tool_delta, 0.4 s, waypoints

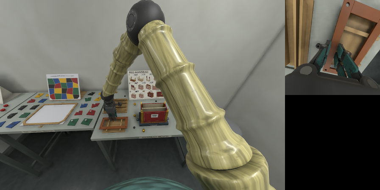R -240 614 521, -1 100 1, 5 1 -100, 20. Base. Camera 649, 0 59 80, 100 0 0

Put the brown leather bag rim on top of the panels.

R500501489500500500480 B500500500
